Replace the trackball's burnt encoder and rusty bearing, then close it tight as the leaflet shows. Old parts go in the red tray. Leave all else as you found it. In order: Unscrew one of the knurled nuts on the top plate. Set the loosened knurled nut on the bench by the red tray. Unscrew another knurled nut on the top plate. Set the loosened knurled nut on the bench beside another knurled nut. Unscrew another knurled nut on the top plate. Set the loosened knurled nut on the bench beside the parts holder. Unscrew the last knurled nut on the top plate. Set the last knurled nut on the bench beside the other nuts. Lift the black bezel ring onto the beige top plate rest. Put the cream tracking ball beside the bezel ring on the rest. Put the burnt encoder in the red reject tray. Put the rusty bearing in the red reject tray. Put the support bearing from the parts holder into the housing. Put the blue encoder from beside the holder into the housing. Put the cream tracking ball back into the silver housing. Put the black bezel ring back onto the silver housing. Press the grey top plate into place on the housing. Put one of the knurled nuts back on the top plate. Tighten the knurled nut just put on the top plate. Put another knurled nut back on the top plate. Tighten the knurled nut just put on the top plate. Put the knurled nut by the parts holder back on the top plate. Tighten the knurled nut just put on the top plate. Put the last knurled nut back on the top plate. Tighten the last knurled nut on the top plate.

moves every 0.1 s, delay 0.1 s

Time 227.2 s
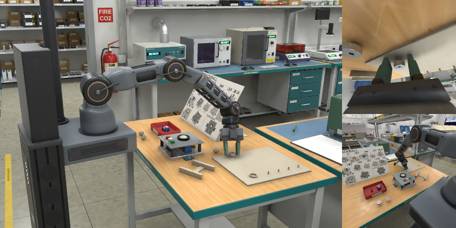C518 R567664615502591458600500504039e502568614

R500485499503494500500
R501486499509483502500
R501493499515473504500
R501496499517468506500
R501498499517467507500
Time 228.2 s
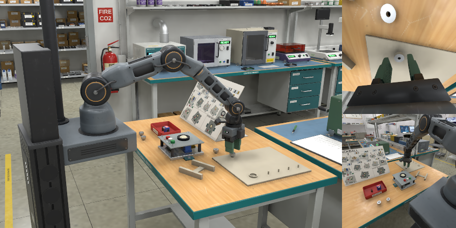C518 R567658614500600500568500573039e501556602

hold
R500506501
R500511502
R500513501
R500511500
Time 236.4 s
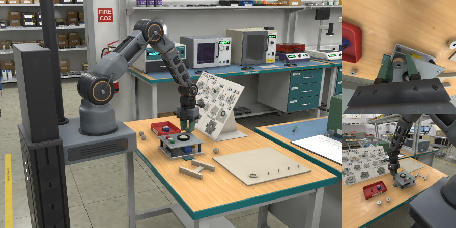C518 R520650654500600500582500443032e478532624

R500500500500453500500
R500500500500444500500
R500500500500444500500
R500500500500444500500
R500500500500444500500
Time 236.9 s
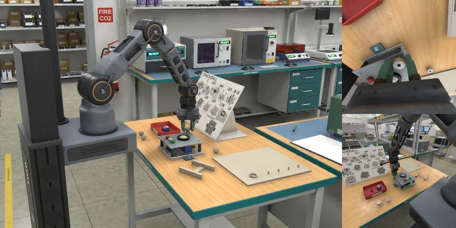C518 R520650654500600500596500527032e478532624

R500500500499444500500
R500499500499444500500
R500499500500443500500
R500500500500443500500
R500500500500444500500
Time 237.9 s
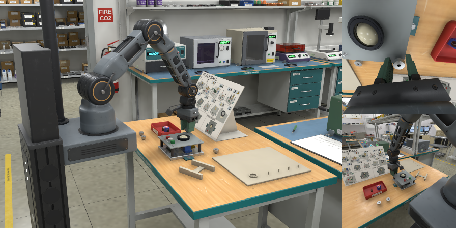C518 R520650654501600500428500569032e478532624

R500499500499444500500
R500500500499444500500
R500500500500443500500
R500500500500443500500
R500500500500444499500
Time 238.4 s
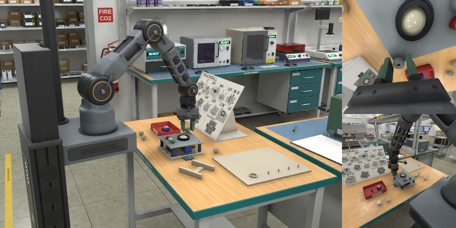C518 R520650655500600500402500480032e478532624

R500500500500444499500
R500500500500444500500
R500500500500444500500
R500500500500445500500
R500499500499447500483
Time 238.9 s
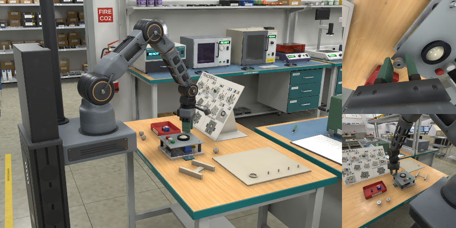C518 R520650655500600501478501402032e478532624

R501499500500466500500
R500500500
R500500499500499500500
hold
hold
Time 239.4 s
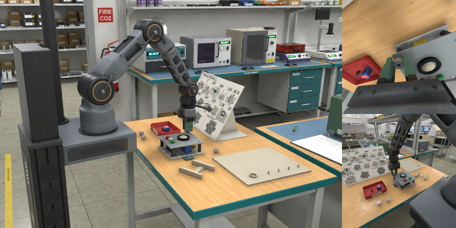C518 R520650655499600500518500402024e478532624

R500500500500504500500
R500500500500523500500
R500500500500544500500
R500500500500554500500
R500500500500556500500
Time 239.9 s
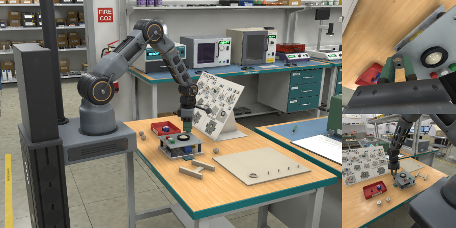C518 R520650655500600500474500403023e478532624

R500500500500556500500
R500500500500556500500
R500500500500557500500
R500500500501557500500
R500500500501556500500
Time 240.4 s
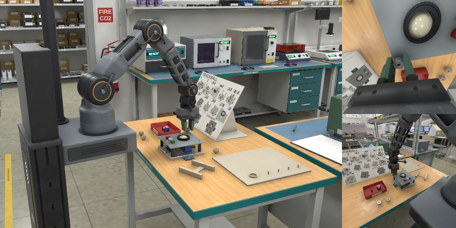C518 R520650654500600500403500475023e478532624

R500500500501556500500
R500500500501556500500
R500500500501557500500
R500500500501556501500
R500500500501556501500
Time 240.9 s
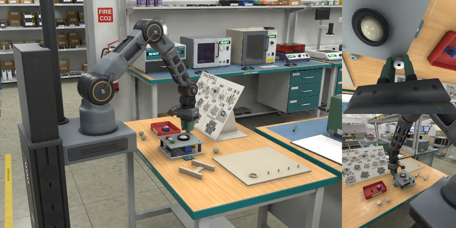C518 R520650654501600500431501572023e478532624

R500500500501556500500
R500500500501556500500
R500500500501556500500
R500500500501556500500
R500500500501557500500
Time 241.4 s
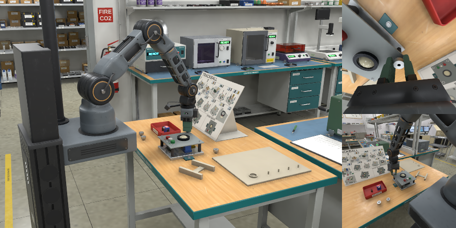C518 R520650655500600499528501596023e478532624

R500500500501557500500
R500500499501557500500
R500500499501556500500
R500499499501556500500
R500499499501556500500
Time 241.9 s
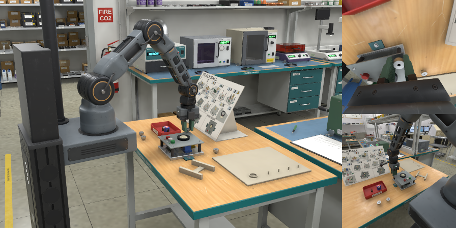C518 R520650655500600499598500522023e478532624

R500499499501556500500
R500499499500553500510
R500499499500533500509
R500499500500512500500
hold
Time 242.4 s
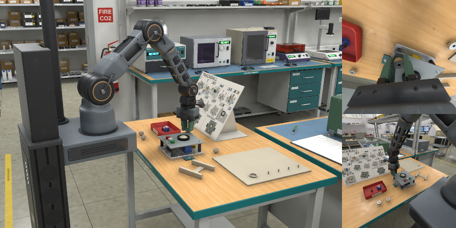C518 R520650655500600500583500444026e478532624

hold
hold
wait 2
R500500500500476500500
R500500499500453500500
R500500499500444500500
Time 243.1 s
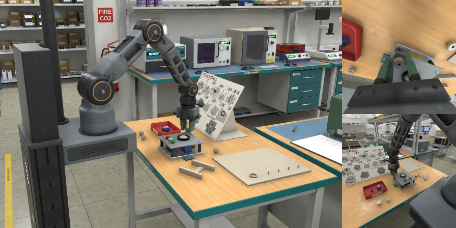C518 R520649655500600500589500455032e478532624

R500500500500444500500
R500500500500444500500
R500500500500444500500
R500500500500443500500
R500500500500444500500
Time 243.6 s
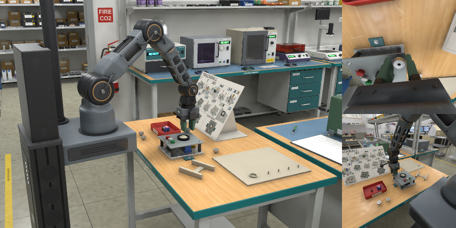C518 R520650654500600500583500555032e478532624

R500500500500444499500
R500500500500443499500
R500500500499443500500
R500500500499444500500
R500500500500444500500
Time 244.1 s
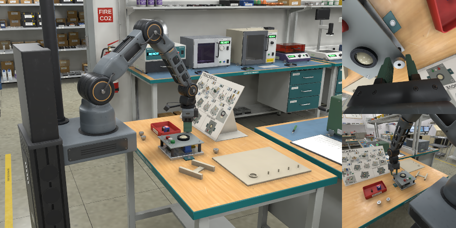C518 R520650654500600500493500600032e478532624

R500500500500444500500
R500500500500443500500
R500500500500443500500
R500500500500443499500
R500500500500444499500
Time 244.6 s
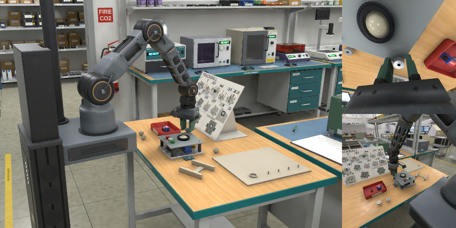C518 R520650654500600500409500542032e478532624

R500500500499445500500
R500499500499444500500
R500500500500443500500
R500500500500444500500
R500500500500445499500
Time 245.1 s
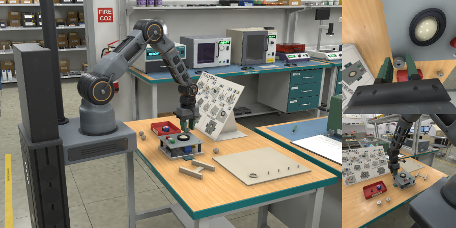C518 R520650655500600500419500442032e478532624

R500500500500444499500
R500500500500443500500
R500500500500448500483
R500500500500467500500
hold
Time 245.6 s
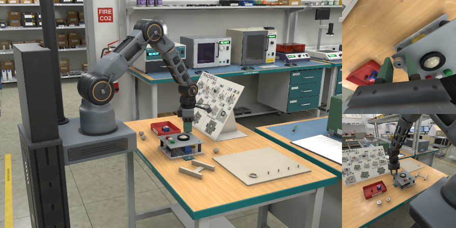C518 R520650655500600500508500400032e478532624

hold
R500500499500500500500
hold
R500500500500504500500
R500500500500524500500
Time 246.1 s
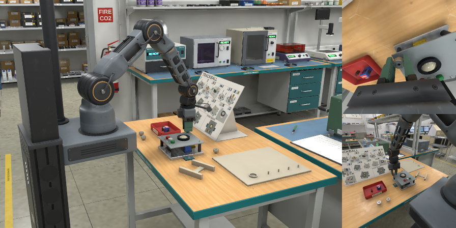C518 R520650655500600500519500402023e478532624

R500500500500545500500
R500500500500554500500
R500500500500556500500
R500500500500556500500
R500500499500556500500
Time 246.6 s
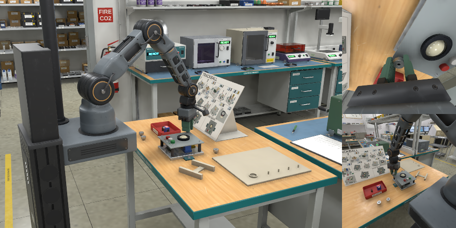C518 R520650655500600500445500416023e478532624

R500500499501556500500
R500500499501556500500
R500500499501556500500
R500500499500557501500
R500500499500557501500
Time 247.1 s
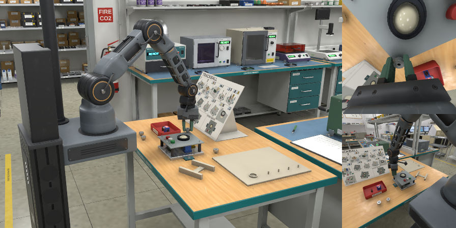C518 R520650655501600500400501506023e478532624

R500500499501556500500
R500500499501556500500
R500499499501556501500
R500499499500556501500
R500499499500556501500
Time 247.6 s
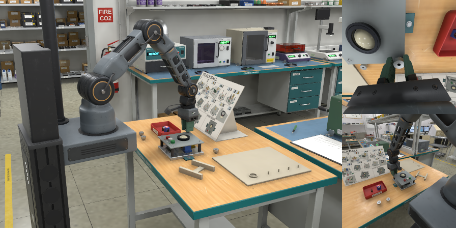C518 R520650655501600500447501585023e478532624

R500499500501557500500
R500499500501556500500
R500499500501556500500
R500499500501556500500
R500499500501557500500
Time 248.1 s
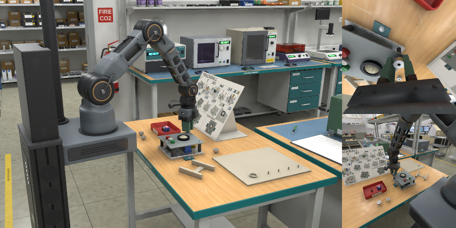C518 R520650654500600499557501582023e478532624

R500499500501557500500
R500499500501557500500
R500499500501556500500
R500499500501556500500
R500499500501553500510
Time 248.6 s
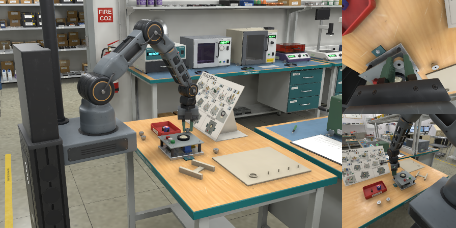C518 R520650654500600500600500491023e478532624

R500499500500533500509
hold
hold
hold
hold
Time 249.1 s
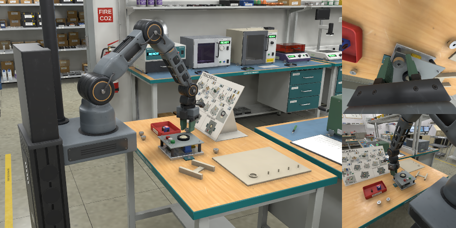C518 R520650655500600500582500443033e478532624

hold
hold
R500500500500477500500
R500500500500453500500
R500500500500444500500
R500500500500444500500
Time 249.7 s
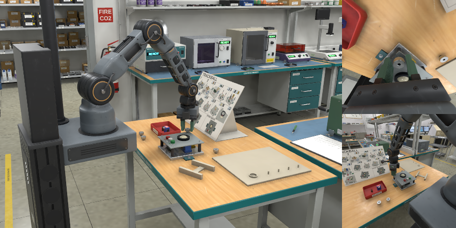C518 R520650655500600500599500485032e478532624

R500500500500444500500
R500500499500444500500
R500500499500444500500
R500500500500443500500
R500500500500444499500
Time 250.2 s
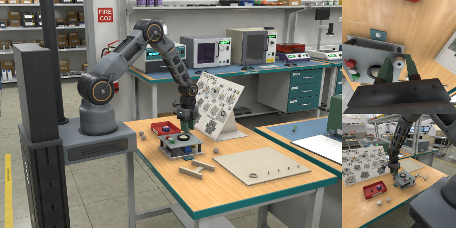C518 R520650654500600500562500579032e478532624

R500500500500444499500
R500500500499444500500
R500500500499443500500
R500500500500444500500
R500499500500444500500
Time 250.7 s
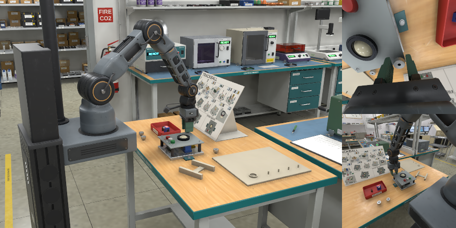C518 R520650654500600500462500592032e478532624

R501499500500443500500
R500500500500444499500
R500500500500444499500
R500500500499444500500
R500500500499444500500
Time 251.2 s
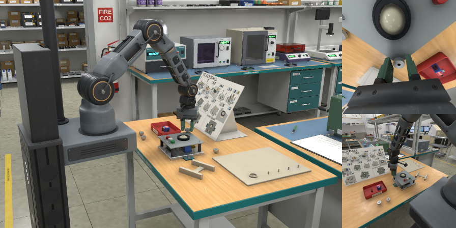C518 R520649654500600500401500512032e478532624

R500500500500444500500
R500500500500444500500
R500500500500444500500
R500500500500444500500
R500500500500443499500
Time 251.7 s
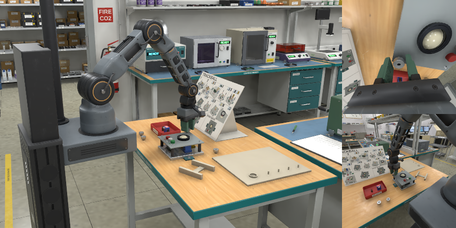C518 R520650654500600500440500420032e478532624

R500500500500444499500
R500500500500448500483
R500500500500467500500
R500500500500488500500
hold
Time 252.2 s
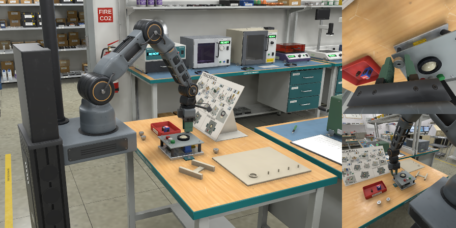C518 R520650655500600500518500402024e478532624

R500500500500500500500
hold
R500500500500504500500
R500500500500524500500
R500500500500545500500
R500500500500554500500
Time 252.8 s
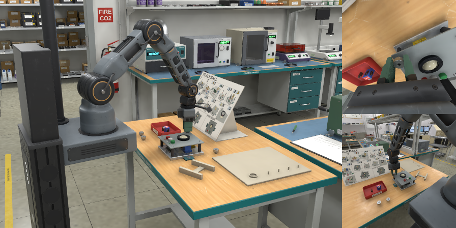C518 R520650655500600500503500400023e478532624

R500500500500555500500
R500500500500556500500
R500500500501557500500
R500500500501556500500
R500499500501556500500
